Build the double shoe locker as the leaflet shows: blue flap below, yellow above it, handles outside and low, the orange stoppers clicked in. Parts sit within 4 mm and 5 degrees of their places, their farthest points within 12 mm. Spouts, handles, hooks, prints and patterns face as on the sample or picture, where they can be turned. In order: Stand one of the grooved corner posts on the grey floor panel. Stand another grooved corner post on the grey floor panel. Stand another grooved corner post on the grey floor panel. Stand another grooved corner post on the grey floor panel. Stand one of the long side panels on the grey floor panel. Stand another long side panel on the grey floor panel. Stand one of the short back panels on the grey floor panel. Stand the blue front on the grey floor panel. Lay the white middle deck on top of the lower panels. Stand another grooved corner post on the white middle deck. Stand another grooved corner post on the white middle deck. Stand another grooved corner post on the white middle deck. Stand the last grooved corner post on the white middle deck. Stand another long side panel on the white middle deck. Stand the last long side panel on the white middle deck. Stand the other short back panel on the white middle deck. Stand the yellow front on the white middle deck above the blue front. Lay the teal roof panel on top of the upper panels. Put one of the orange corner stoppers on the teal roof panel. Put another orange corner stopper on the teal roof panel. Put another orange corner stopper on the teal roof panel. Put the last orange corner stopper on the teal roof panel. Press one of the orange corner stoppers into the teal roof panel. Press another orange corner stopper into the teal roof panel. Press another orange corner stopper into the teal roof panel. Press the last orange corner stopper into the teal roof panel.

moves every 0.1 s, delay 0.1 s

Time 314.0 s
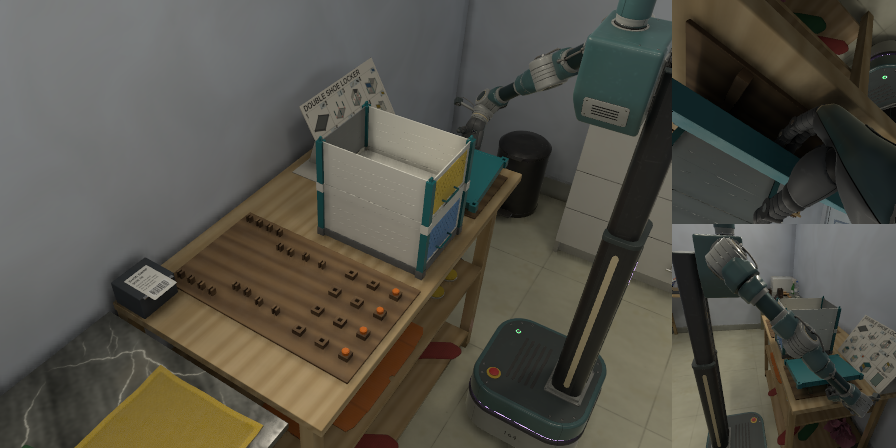C540 R603790698445487418493599489064t515488623i524567626m506566625r491538559l479537555e662715686

R498481487505500497500e551485525
R495475484504500497500
R493477487501500500500
R495485492498500502500
R498493496
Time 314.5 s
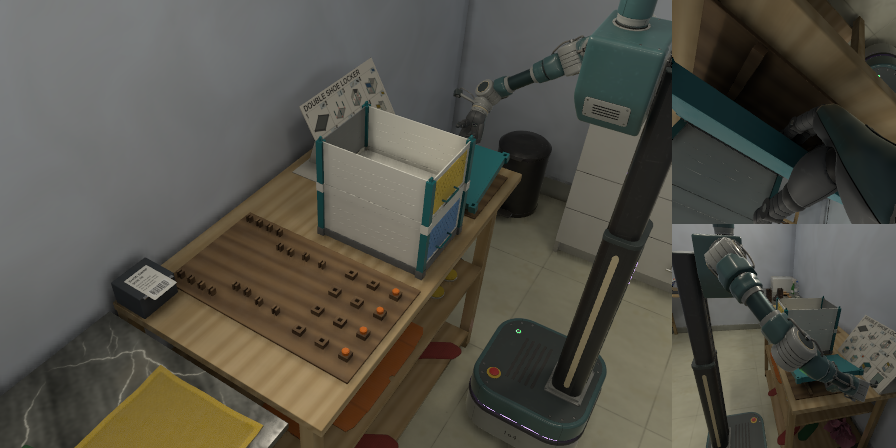C540 R601781693444493417496600494063t515488623i524567626m506565625r491538559l479537555e685709697

hold
hold
hold
Rt500508501i497502499m498494500
Rt499519502m498490499
Rt499532503m498489499
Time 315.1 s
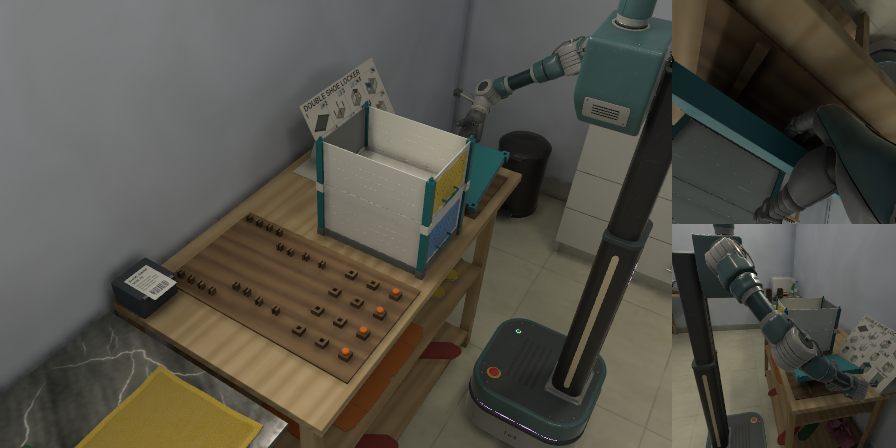C540 R600780693444491417495600493061t515490623i524567626m506564625r491538559l479537555e686709697

Rt500539500m499500500
Rt502536497i500492500m500491497
Rt504533494i500489499m501487495
Rt503521495i500489499m501487496
Rt502516495i500488497m501491496
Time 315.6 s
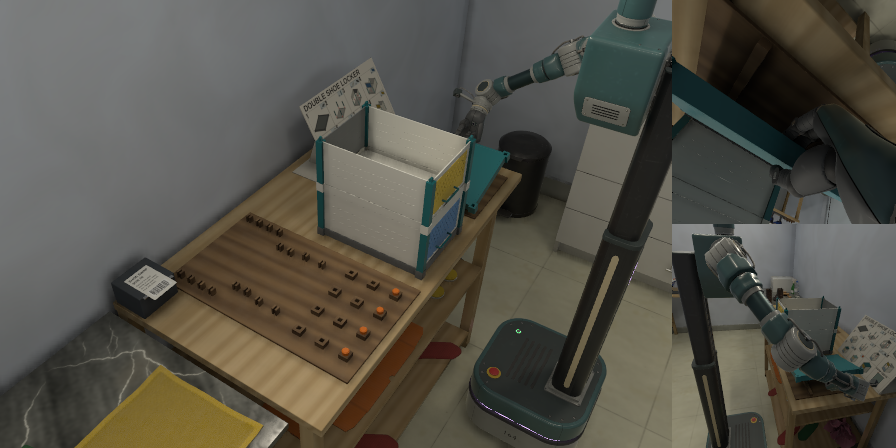C540 R600780693444491417495600493006t516539623i521563625m504555625r491538559l479537555e686709697

Rt503525490i500487497
Rt505534483
Rt505535482
Ri498487496
Rt504532483
Rt503532483i498485495m500490495
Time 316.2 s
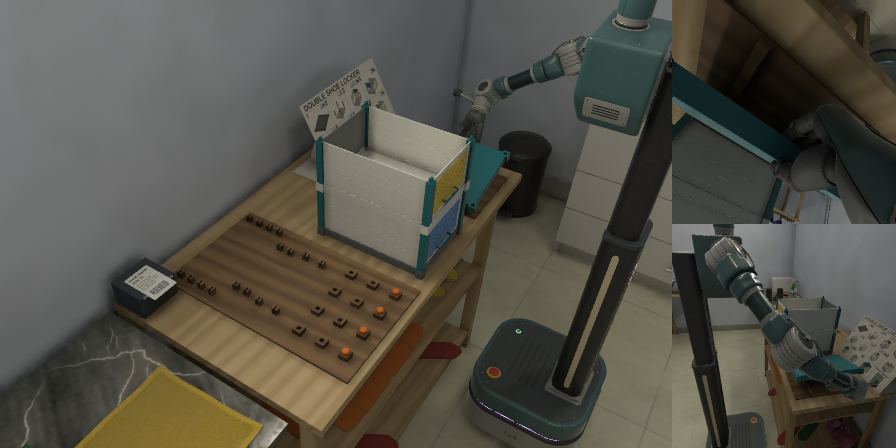C540 R600780693444491417495600492003t517541624i523562626m504555625r491538559l479537555e686709697

R500499498
hold
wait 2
R500493498
R500487498
R501480498
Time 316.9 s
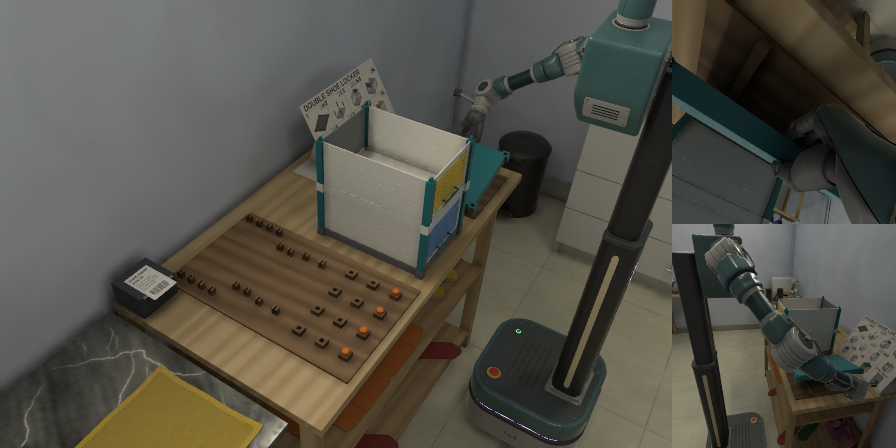C540 R600779692444491417495600492003t516541624i522561626m504556625r491538559l479537555e686709698

R501476499
R501473499t505531484
R500474498
R500479498i499488496m501487494
R500485498
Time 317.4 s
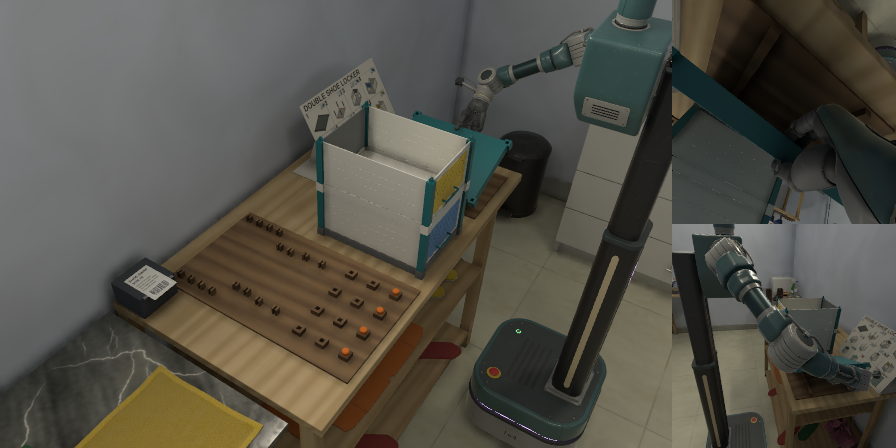C540 R600769692444492417496600494002t516542624i522560625m503558626r491538559l479537555e693702702

R500492498m501486494
Rt503531483
hold
hold
R500489498498500501500
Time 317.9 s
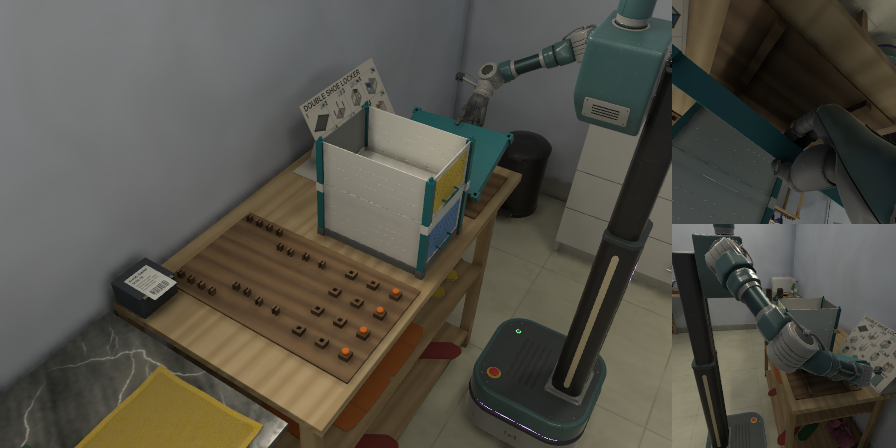C540 R600765692444492417496600494002t516542624i522559625m503558625r491538559l479537555e695701703

R501477498
R501464499
R501458498
R501453498e512476510
R500452498
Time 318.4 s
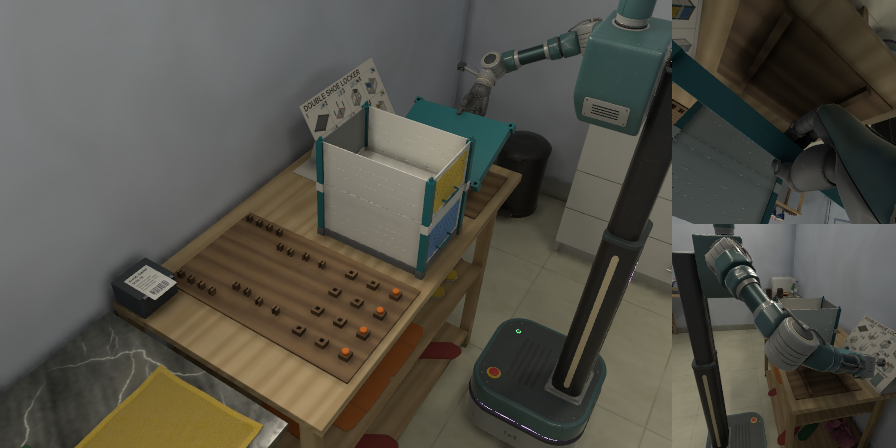C540 R600753692444492417495600493002t516542623i522560625m503558626r491538559l479537555e700695705

R500452499
R501453498
R501453498
R501453498
R500452498
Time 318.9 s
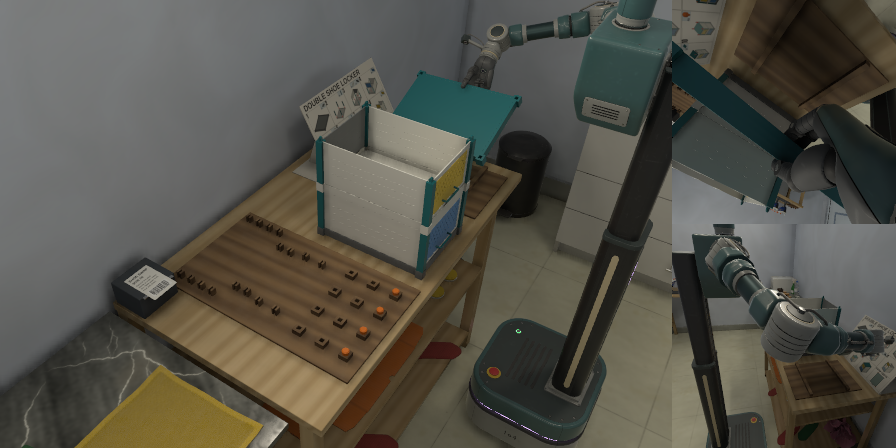C540 R601729692444492417495600493002t516542623i522560625m503558626r491538559l479537555e706683709

R500452498
R499453497
R498453495
R494455489
R489458483498500502500e495490503
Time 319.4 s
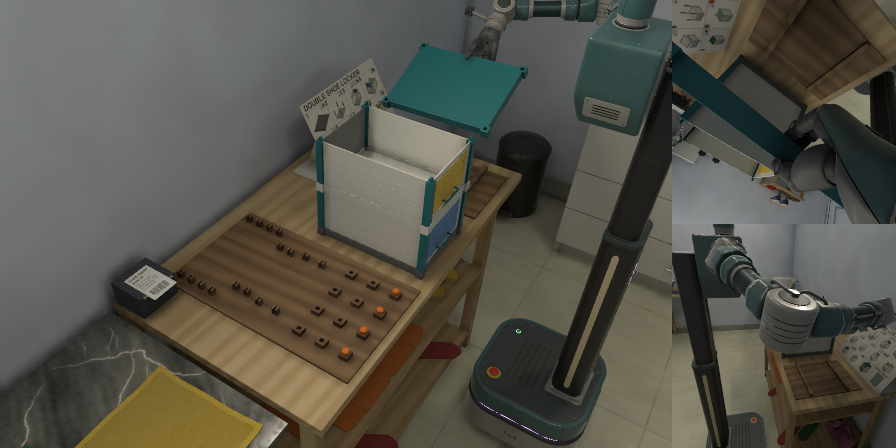C540 R600705692444491417495600493002t516542623i522559625m503558626r491538559l479537555e709676710

R483465475498499503500
R479473470497499503500
R475482465497499503500
R474489463497499503500
R473494462497499503500
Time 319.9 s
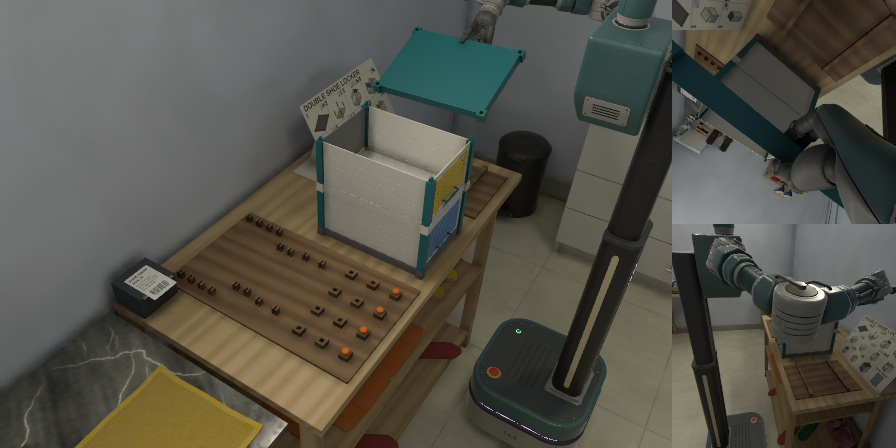C540 R591689680446488417493599491002t516542623i522560625m503558626r491538559l479537555e703674712

R473497462497500503500
R473497461497500503500
R473497461497500503500e470506499
R473498461497499503500
R472498461498499503500
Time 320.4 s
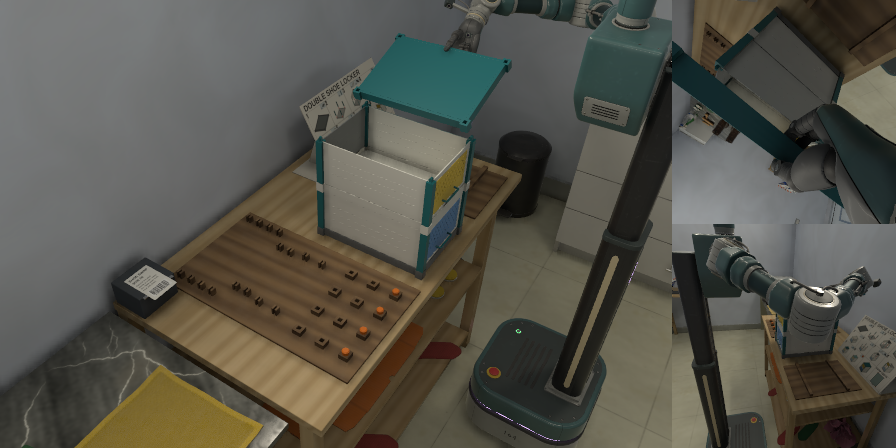C540 R577687661447483417489599487002t516542623i522560625m503558626r491538559l479537555e689678712

R472498461498499503500
R473497461497500503500
R473498462497500503500
R473499462497499503500
R474502462497499503500
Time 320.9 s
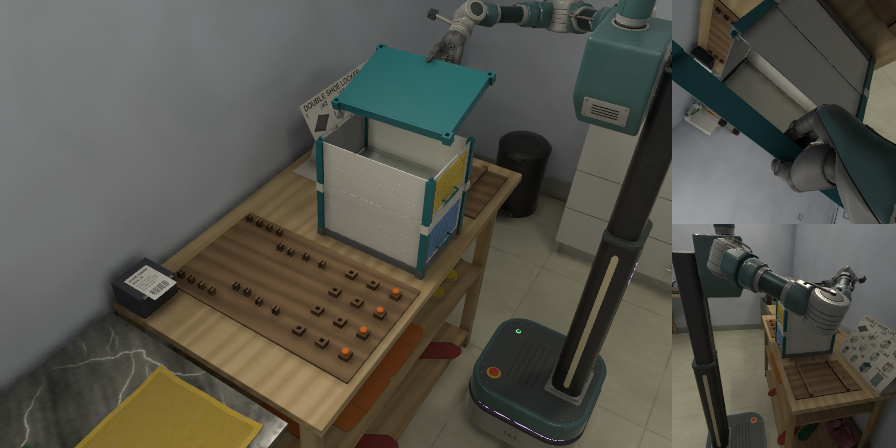C540 R563687642449478417485598484002t516542623i522560625m503558626r491538559l479537555e671681709

R475507464e470507488
R482518473498500502500
R490525484
R497525493
R500517497
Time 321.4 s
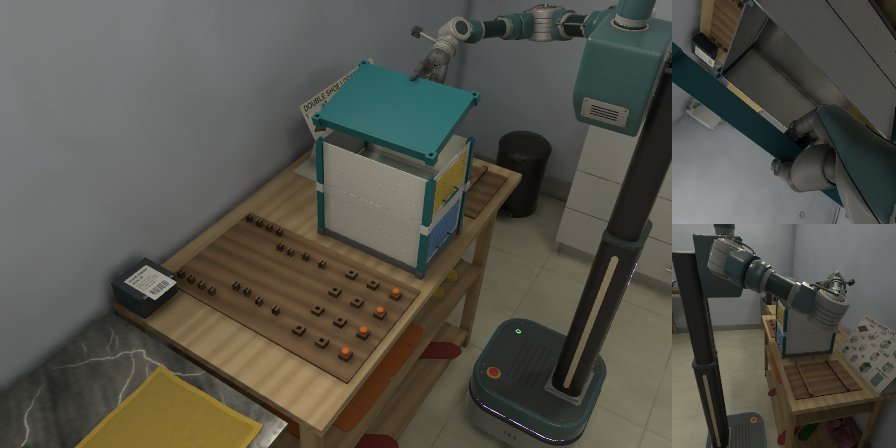C540 R552693627451475417483597481002t516542623i522560625m503558626r491538559l479537555e658686703

R501508498
R501502498499500501500
hold
hold
R503504498499500502500
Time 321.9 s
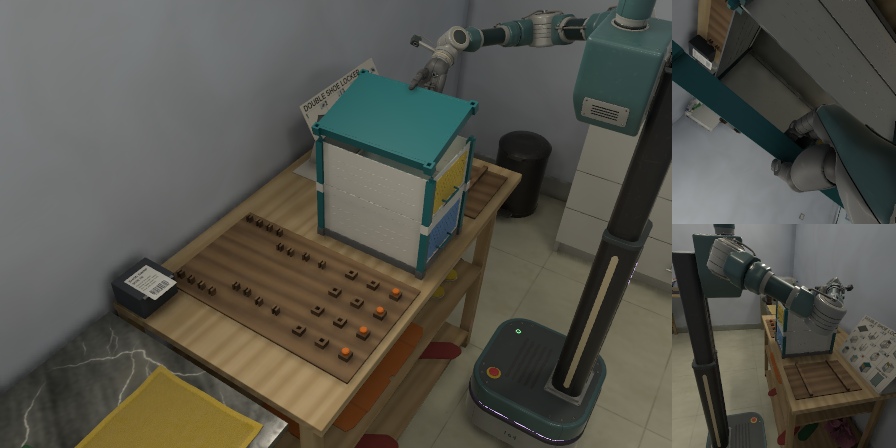C540 R552698627451475417482597481002t516542623i522560625m503558626r491538559l479537555e658689702

R505508497499499503500
R505510497498499503500
R502508498
R501507499498500502500
R501508499497500502500
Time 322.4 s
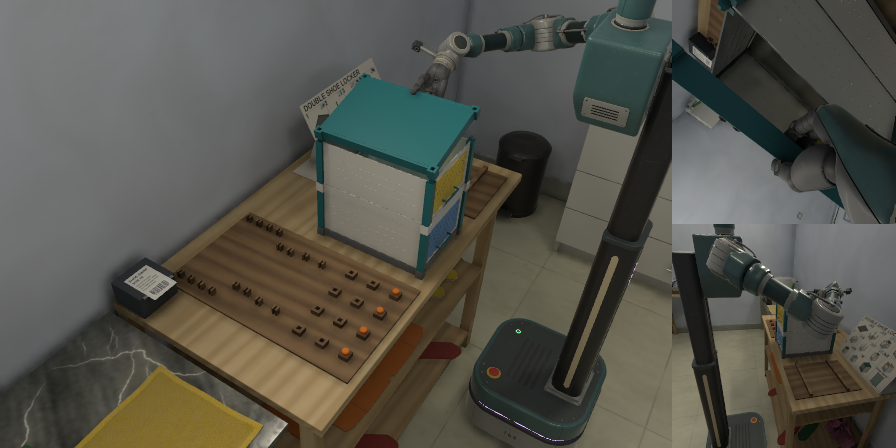C540 R553702627452473416480596480002t516542623i522560625m503558626r491538559l479537555e660692701

R502510499496500503500
R502513500495500503500
R502512500495500503500
R502511500496500503500
hold
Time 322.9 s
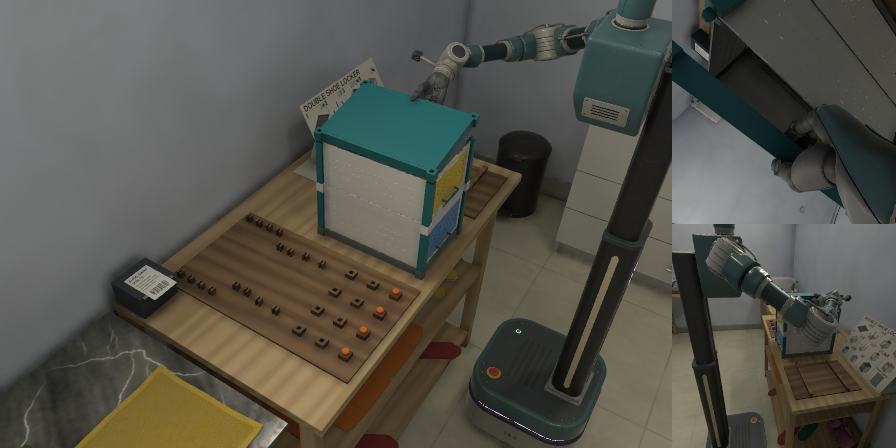C540 R554708628453467418477594475002t516542623i522560625m503558625r491538559l479537555e663699699

R501502498
hold
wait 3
Rt500492500i500508500m499510500
Rt502475502m500509499
Rt506459503i500508499
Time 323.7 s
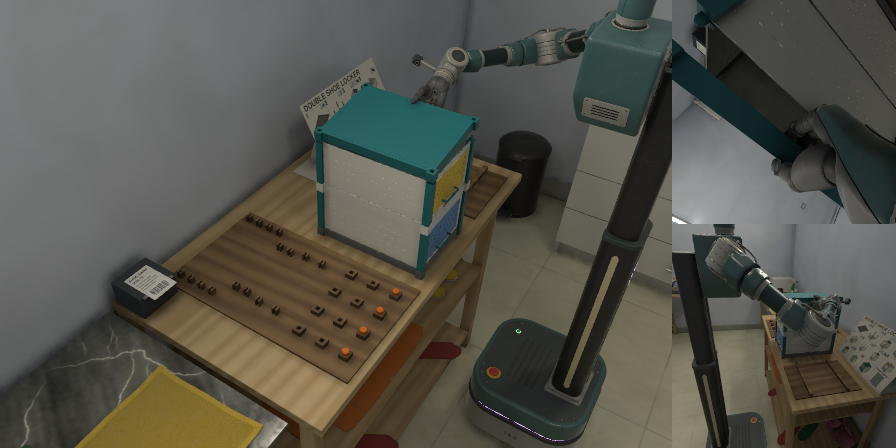C540 R554709628453465419475593474002t516542623i522561625m503558625r491538559l479537555e664702698

R500500498501500500500t505463502i500507499m500509499
Rt500474499i500502499m500506500
Rt495481497i500497500m500502501
Ri500492501m500494502
Rm500491502
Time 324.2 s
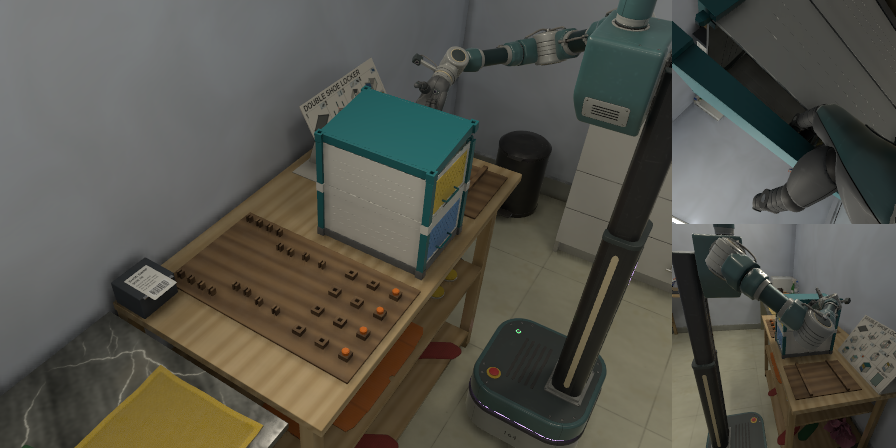C540 R554709628454465419475593474059t519497625i522571624m502570624r491538559l479537555e663701698

R500499498500500500500m499491501
Rm500491500r499500499
Rm500492498
R501499499i500498500m501494496
Ri500498500m501500497
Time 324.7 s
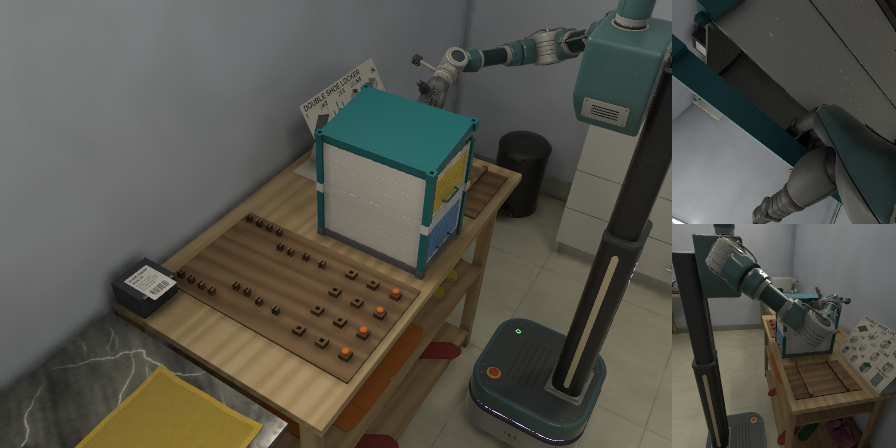C540 R554709628453465419476593474059t516489623i522564625m501562627r490537559l479537554e663701698

Rm502505498
Rm503508498
R501499498501500499500m502507499
R501500498503501497500m500501501
R501500498507502494500m498496502
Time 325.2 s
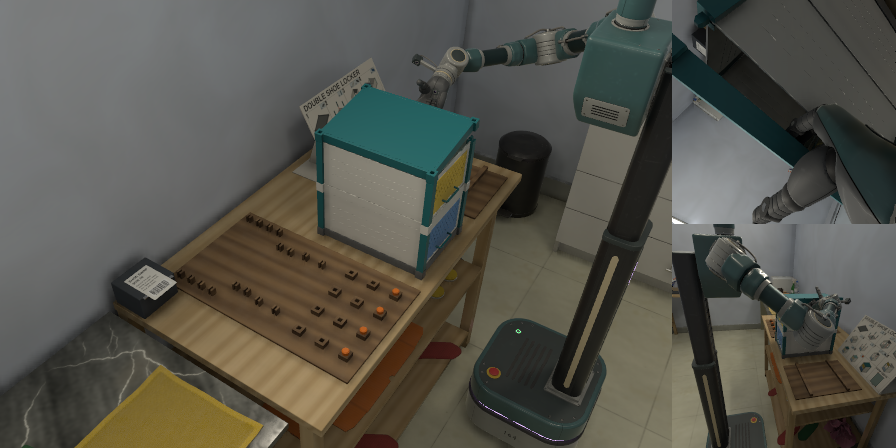C540 R554709628453466418476594474062t516489623i522564626m504568624r490537559l479537554e663701698

R501500499509502491500m497491501
R501499499511502490500m498495501
R502499499512502490500m500499500e489466511
R502499499512502490500m501503500
R502500500512503489500
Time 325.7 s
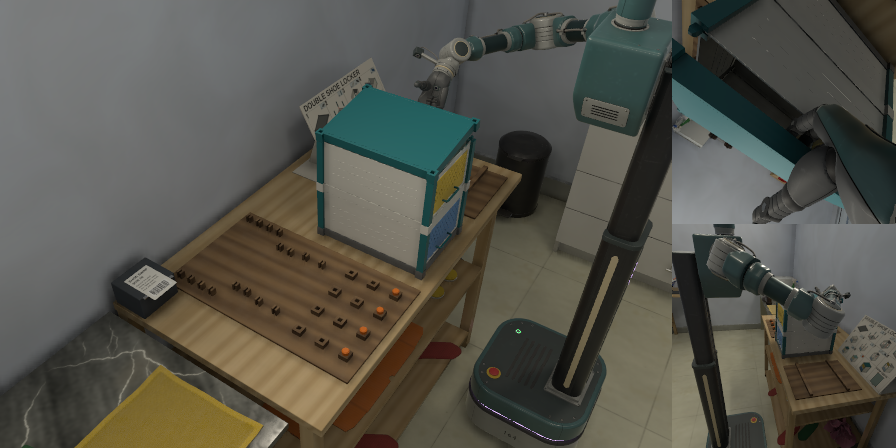C540 R554710628447485416489599490060t516489623i522565626m501561626r490537559l479537554e660689703

R502500500513502489500
R502500500513502490500
R501500499513502490500
R501501499513501490500
R500501498513500491500
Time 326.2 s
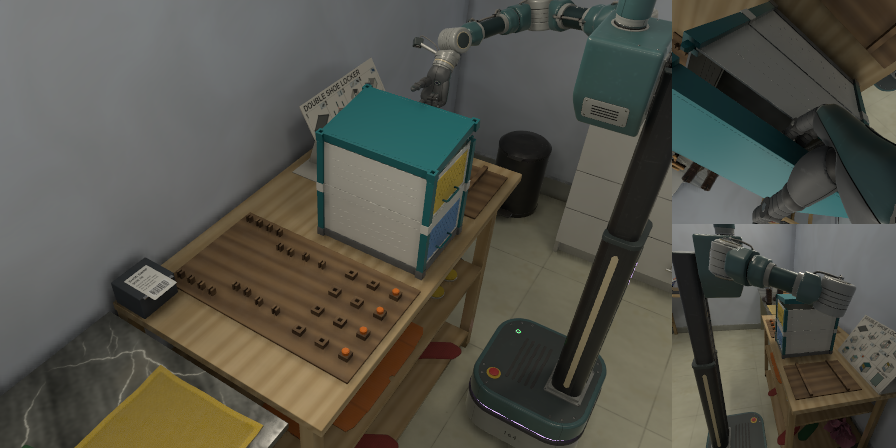C540 R555712628444513418507599511061t516489623i522565626m502564625r490537559l479537554e653675704

R500501499513500491500
R500501498513501491500e481476492
R500501498513501491500
R500502498514500491500
R500502499514500491500
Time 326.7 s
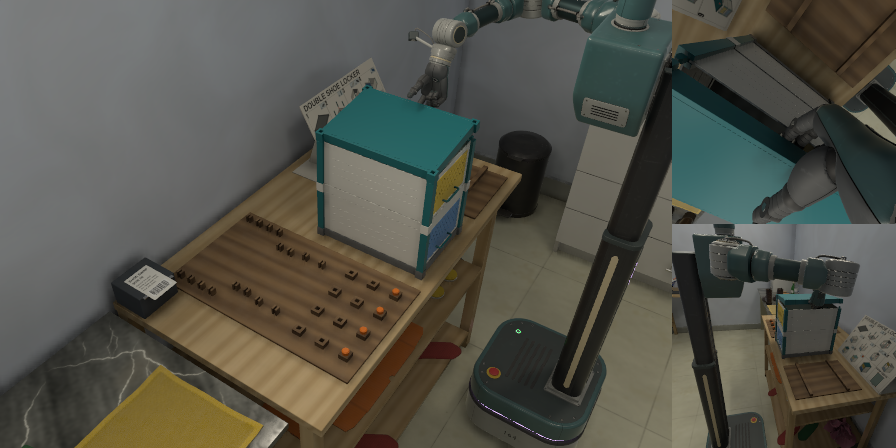C540 R554714628448539424522592532061t516489623i522565626m502564625r490537559l479537554e643664700

R500502499513500492500
R501502498512500492500
R502502500511500492500
R503501502510500493500
R504501504508500495500
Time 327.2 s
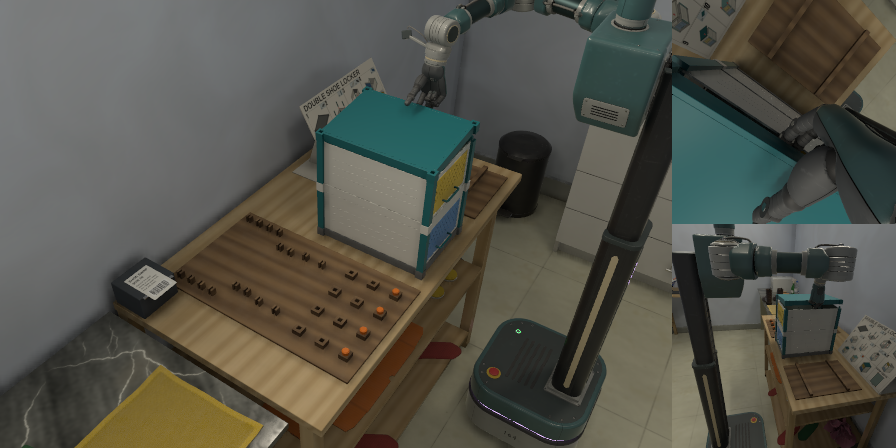C540 R555717628456562435535579551061t516489623i522564626m502564625r490537559l479537554e634656694

R506501506505500497500
R506501506503500498500
hold
hold
R500499498m499499499
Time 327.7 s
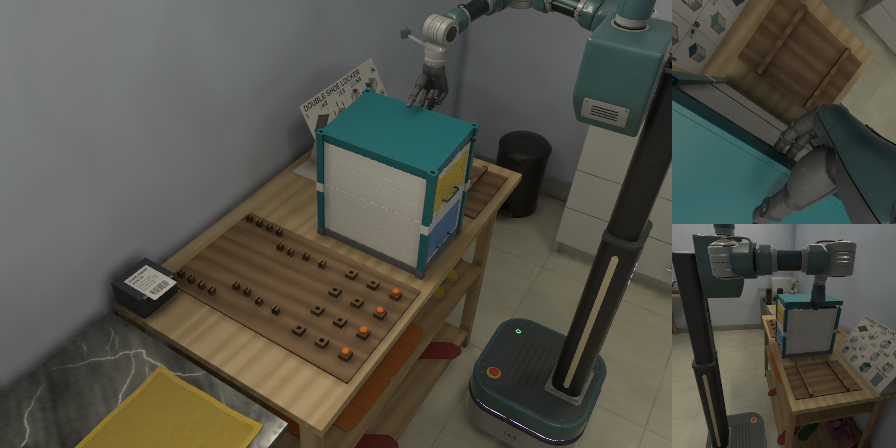C540 R557718631459569441539572557061t516489623i522564626m502565626r490537559l479537554e633654692

Rm499498499
R500500497
R501502495500499500500m501497499
R501503494i500498500m502496499
R501504495m502495499
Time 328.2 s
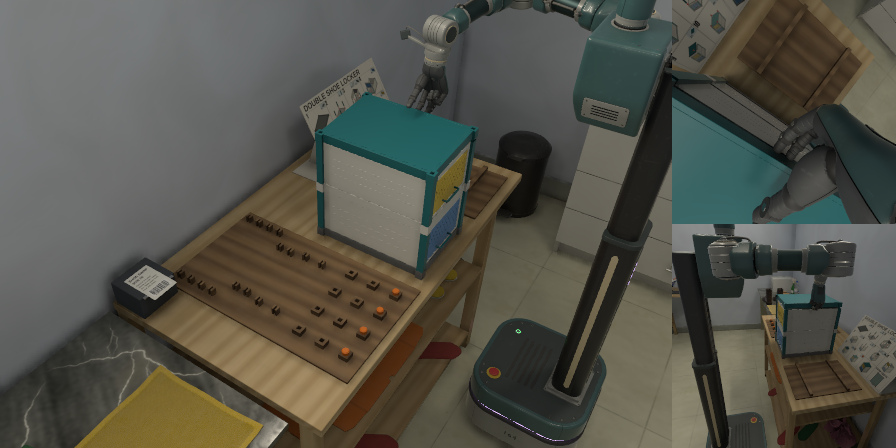C540 R557718631460570440539572558060t516489623i522563626m502564625r490537559l479537554e633654692

R501505497m502496500
R501506498
R501507499m500501501
R500507499m498505501
R501505500m496509502
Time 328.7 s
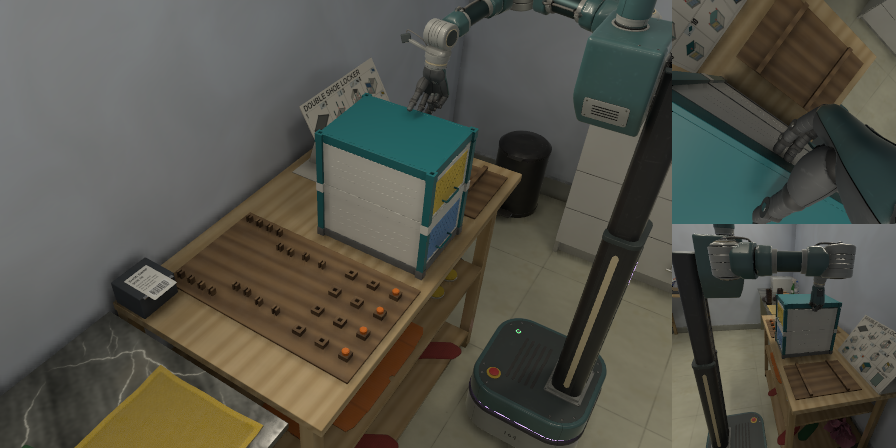C540 R558721631460570440539572558058t516489623i522562626m504562625r490537559l479537554e633655692

R502502501m495508501
R504500503m499503500
R506497505t499500500m502497499
R506495506t499499500m504496499e506495505
R505495506
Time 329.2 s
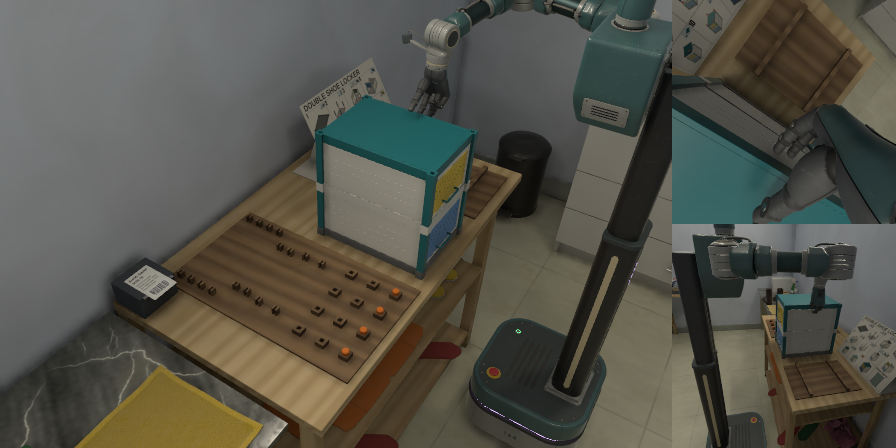C540 R559721633460569440539572558061t516489623i522562626m501567626r490537559l479537554e634656694

R503497503m502498500
Rm501499500
hold
hold
R501492499
R501484499
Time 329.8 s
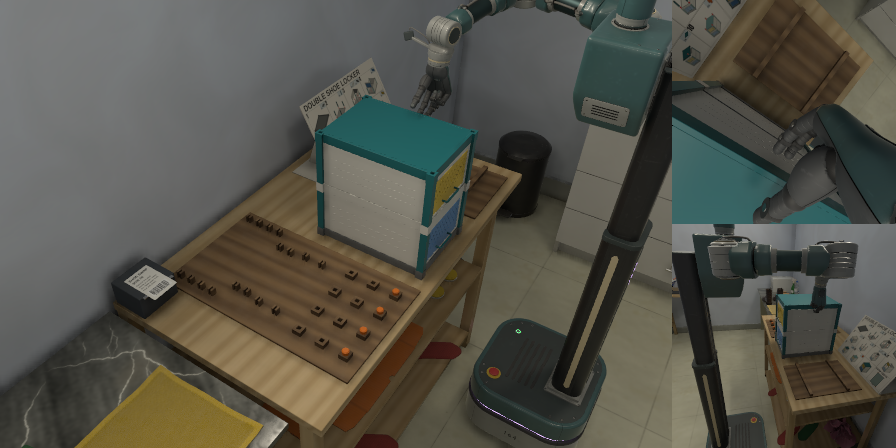C540 R560720634460570440539572558060t515488623i522562626m504565626r490537559l479537554e636654695

R501475499
R501471499
R500470498
R500475498
R500481498
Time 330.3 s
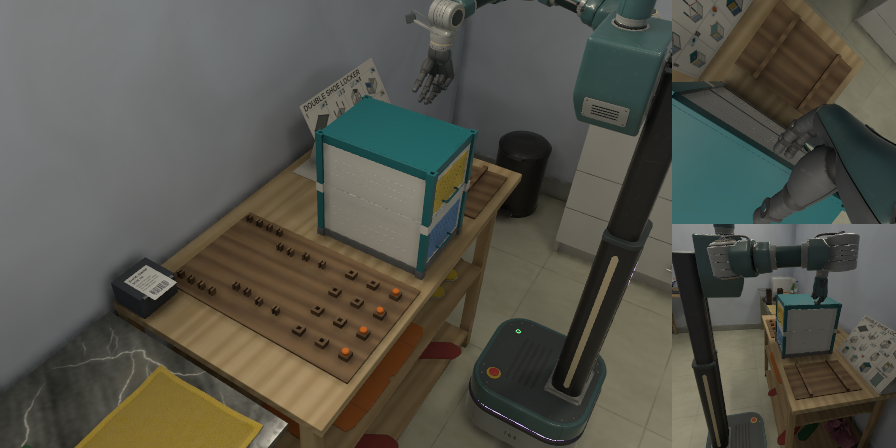C540 R560707635460570440539572558060t515488623i522562626m504565626r490537559l479537554e637649695

R500488499
R500494499e500494499
hold
hold
R501500498
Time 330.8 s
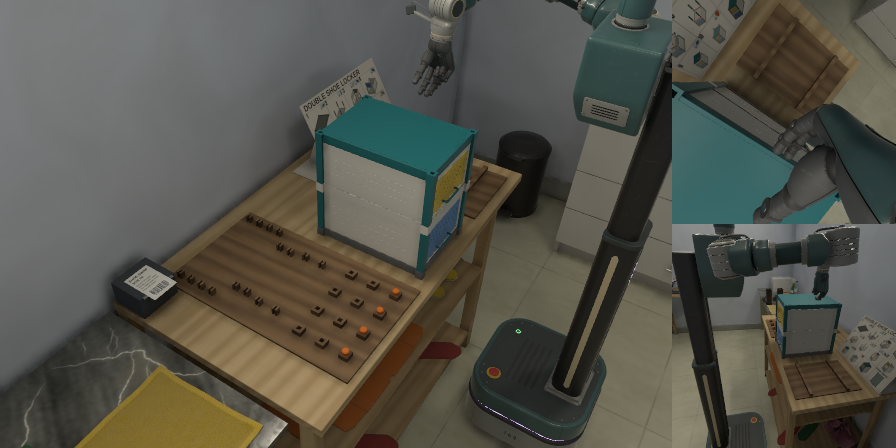C540 R560703635460570440539572558060t515488623i522562626m504565626r490537559l479537554e637645695

hold
hold
R501500499
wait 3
B500501500
B499505500
B498512500
R500500497 B497519500
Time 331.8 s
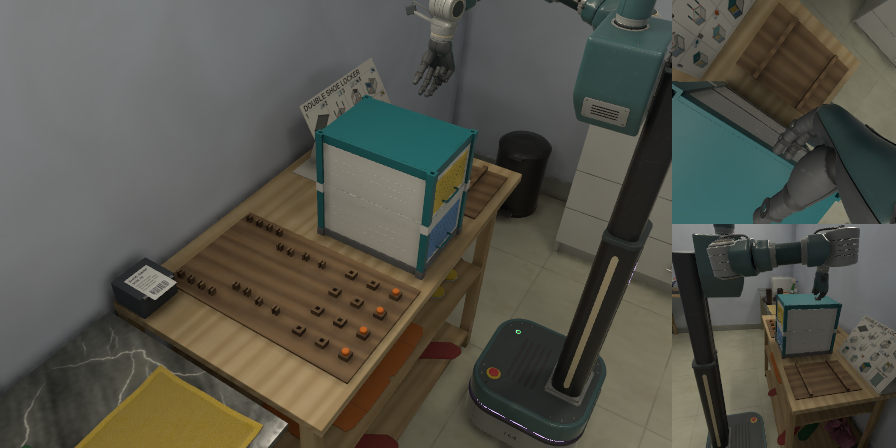C540 R560703635460569440539572558060t515488623i522562626m504565626r490537559l479537554e637645695

B496525501
B495531501
B494537501
B493542500
B492547500
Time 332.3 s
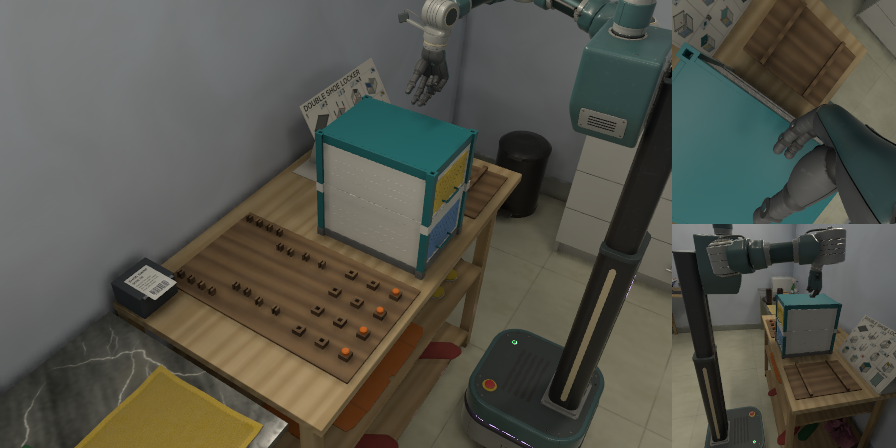C540 R553703620460570440539572558060t515488623i522562626m504565626r490537559l479537554e631645682

B492552500
B491556501
B491560501
R500500498 B490563501
B490566501
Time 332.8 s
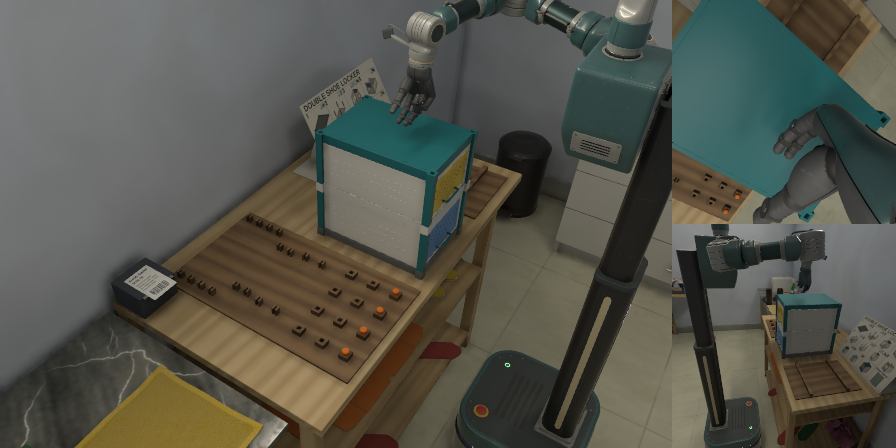C540 R541703594460570440538572558060t515488623i522562626m504565626r490537559l479537554e619645657

B489568501
B488570501
B488571501
B488572501
B489572501
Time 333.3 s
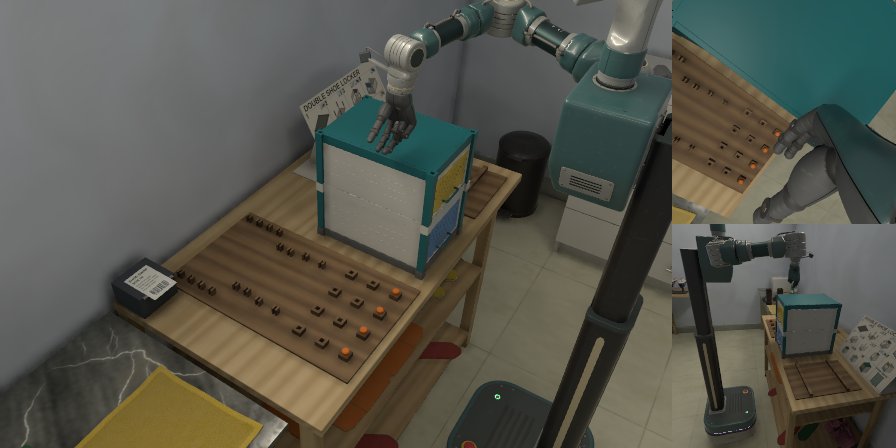C540 R526703561461570440538572558060t515488623i522562626m504565626r490537559l479537554e604645625

B489571501
B489570501
B489568501
B489566500
B490563501
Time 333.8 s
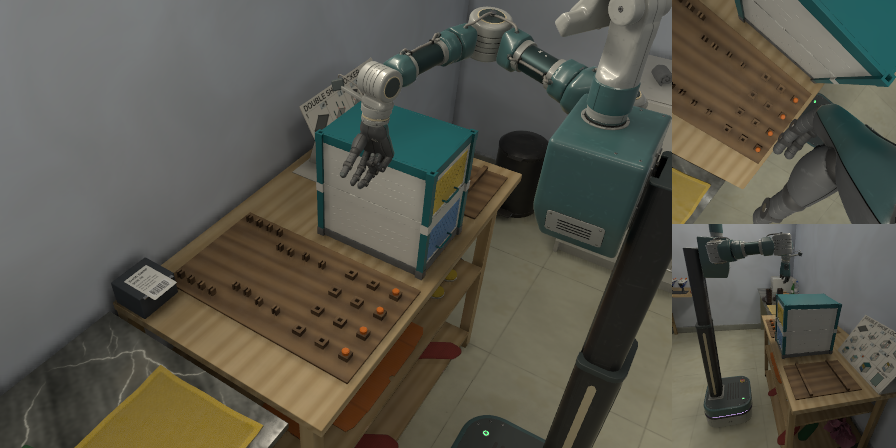C540 R510703527461570440538572558060t515488623i522562626m504565626r490537559l479537554e588645592

B490560501
B491556501
B492552500
B493547500
B493542501
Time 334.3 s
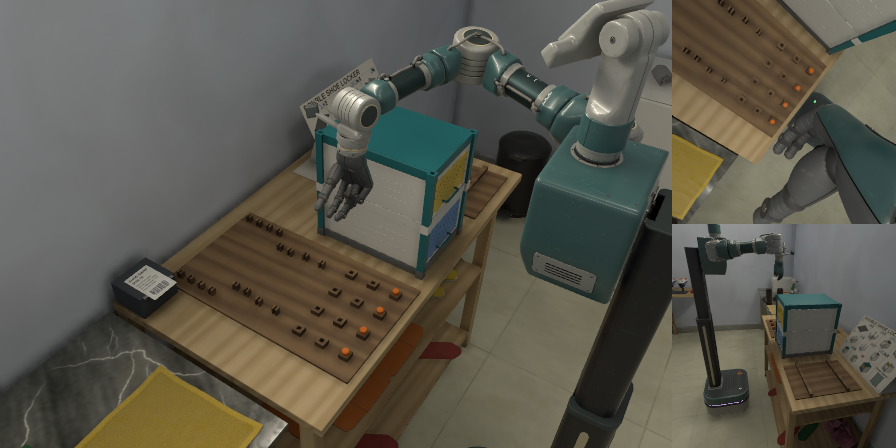C540 R498703500461570440538572558060t515488623i522562626m504565626r490537559l479537554e575645564

B494536501
B495531501
B496524500
B497518500
B498512500
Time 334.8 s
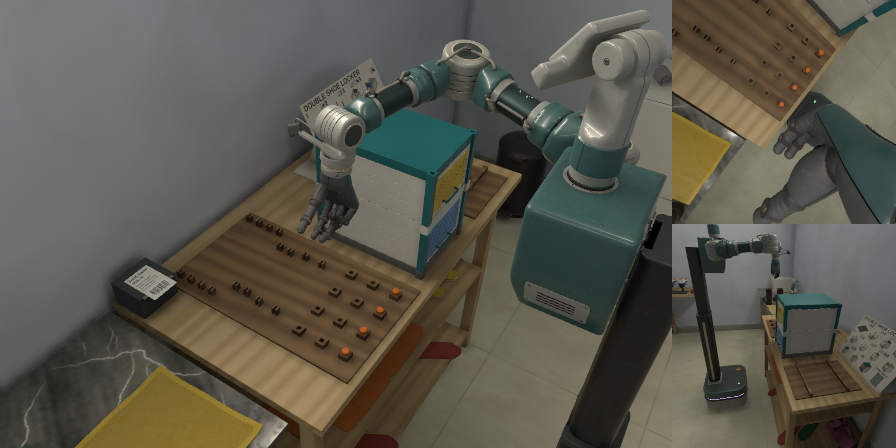C540 R491703484461570440538572559060t515488623i522562626m504565626r490537559l479537554e568645547

hold
hold
hold
hold
hold
